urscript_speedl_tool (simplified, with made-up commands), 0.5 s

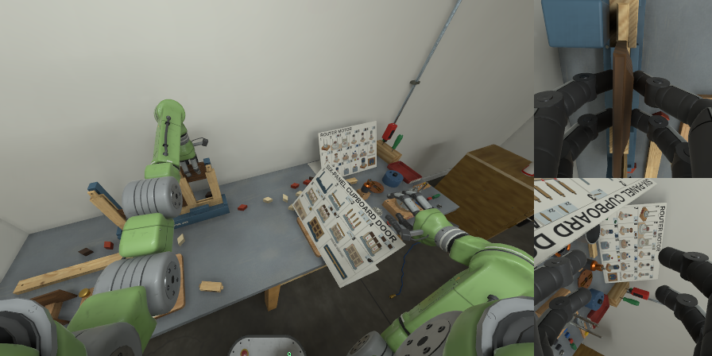R 401 470 341, -13 44 89, -13 -89 43, 58, tips 18 -37 146, 18 37 146, -18 37 147, -18 -37 146. L -306 523 564, 2 100 3, 34 2 -94, 7, tips 18 12 146, 18 -11 147, -18 -11 146, -18 12 146. Base. Head 0 45. Camera 829, 0 71 71, 100 0 0

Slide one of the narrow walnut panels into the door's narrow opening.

right: speedl(in_tool([0.000, 0.000, -0.001, 0.00, 0.00, 0.00]), a=5)
right: rq_move(138)
right: set_thumb([0.000, 0.000, 0.000])
right: set_index([0.000, 0.000, 0.000])
right: set_middle([0.000, 0.000, 0.000])
right: set_ring([0.000, 0.000, 0.000])
left: speedl(in_tool([-0.003, 0.009, 0.151, 0.49, -0.01, 0.00]), a=5)
left: rq_move(255)
left: set_thumb([0.000, 0.000, 0.000])
left: set_index([0.000, 0.000, 0.000])
left: set_middle([0.000, 0.000, 0.000])
left: set_ring([0.000, 0.000, 0.000])
set_base([0.000, 0.000, 0.000])
set_head([0.00, 0.00])
